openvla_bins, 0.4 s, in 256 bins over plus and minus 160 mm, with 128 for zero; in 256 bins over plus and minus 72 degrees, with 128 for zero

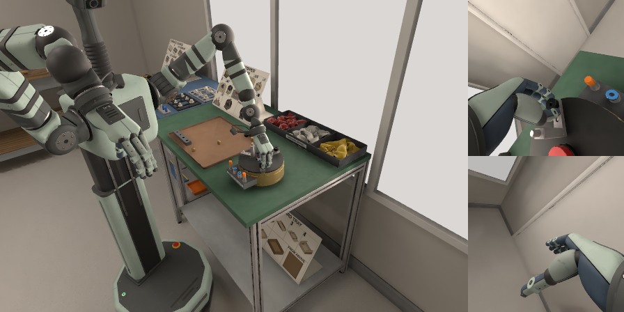R -191 9 572, 7 84 54, 81 27 -53, 81, tips 13 -10 103, 18 89 104, 3 89 105, -11 90 102. L 111 31 1144, 8 84 54, -44 -46 77, 16, tips 15 -24 104, 22 -54 106, 4 -51 105, -8 -37 47. Base. Camera 762, -7 -84 -54

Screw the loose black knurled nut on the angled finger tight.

128 128 128 128 128 128 255 128 128 128 128 128 128 128 128 128 128 128 128 128 128 128 128 128 128 89 127 134 128 127 122 127 128 122 128 128 129 130 128 128 128
